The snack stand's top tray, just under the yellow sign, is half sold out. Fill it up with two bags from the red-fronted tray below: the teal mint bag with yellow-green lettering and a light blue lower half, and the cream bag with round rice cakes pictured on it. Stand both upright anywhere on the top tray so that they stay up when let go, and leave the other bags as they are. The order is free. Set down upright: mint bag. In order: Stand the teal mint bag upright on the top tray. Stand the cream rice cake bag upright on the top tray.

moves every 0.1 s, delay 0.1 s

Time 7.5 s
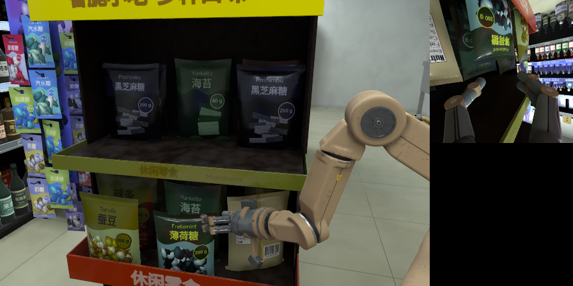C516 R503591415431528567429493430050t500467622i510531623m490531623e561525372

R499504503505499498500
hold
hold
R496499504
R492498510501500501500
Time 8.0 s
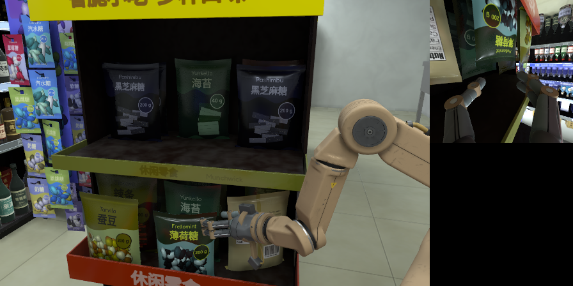C516 R502593416431526568430499429050t500467622i510531623m490531623e559528373

R486497518502500501500
R481496525502500502500
R478498528
R478502528501500500500
R482509522500500498500
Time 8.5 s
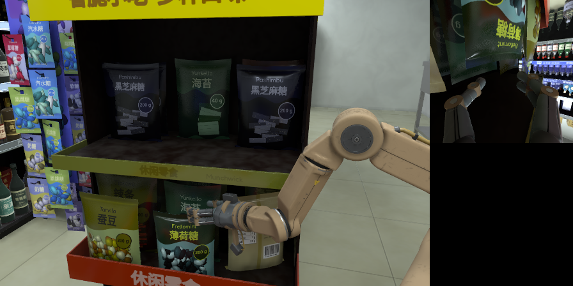C516 R493592429431522569430499429050t500467622i510531623m490531623e559533378

R486515514497500497500
R491518507496500496500
R494520502496500495500
R496520500495500495500
R496518499495500496500t500503500i500497500m500497500
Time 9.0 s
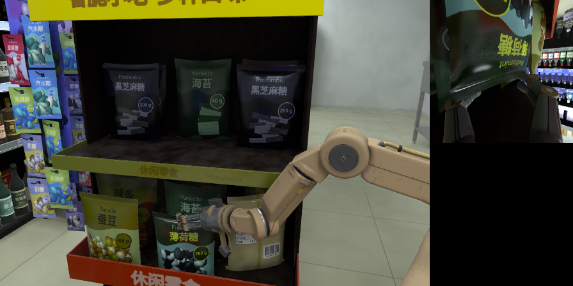C516 R487601434433531567429500429050t500467622i510531623m490531623e557542382

R497515499496500497500t500508500i500495500m500495500
R497512499497499497500t500505500
R498506499t500505500i500495500m500495500
Rt500505500i500495500m500495500
Ri500495500m500495500
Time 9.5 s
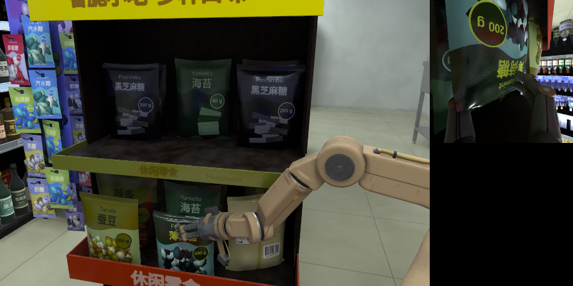C516 R486607434434538565430500429038t500473622i510526623m490526623e556546383

Rt500505498i500496499m500496499
Rt500511497i500492498m500492498
Rt500515495i500489497m500489497
Ri500490498
Rt500509497i500491498m500492498
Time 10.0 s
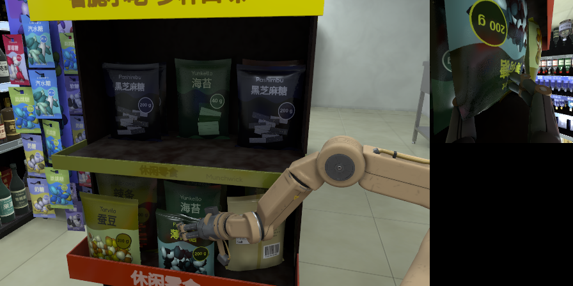C516 R486607434434538565430500429016t500486619i510518622m490516621e556546383

Rt500506499i500492499m500494499
Rt500506499i500493498m500494499
Ri500493498m500495499
Rt500506498i500493498m500495499
Rm500495499
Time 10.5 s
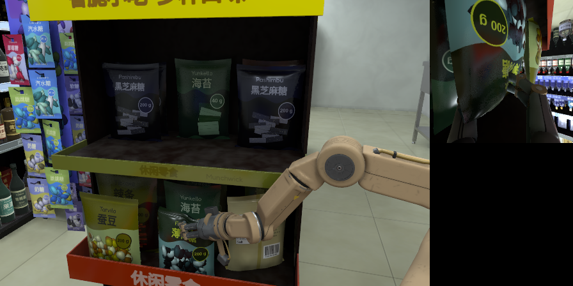C516 R486607434434538565430500429005t500492619i510512621m490510620e556546383

Rt500506498i500494498m500495499
Ri500494498m500495499
Ri500494499
Rt500506498i500493498m500495498
Rm500495499
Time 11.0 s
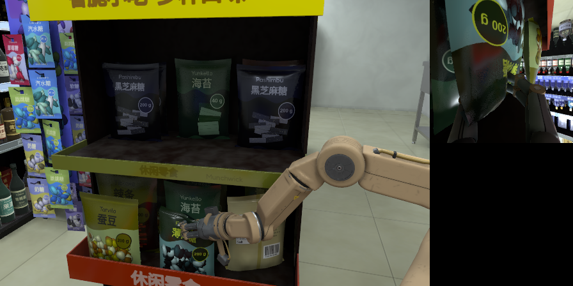C516 R486607434434538565430500429001t500494619i510510621m490508621e556546383

Ri500493498
Rt500506498
Ri500493498m500494498
Rt500507497i500493497
Rt500508497i500492497m500493498
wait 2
Rt500508496i500492497m500493497
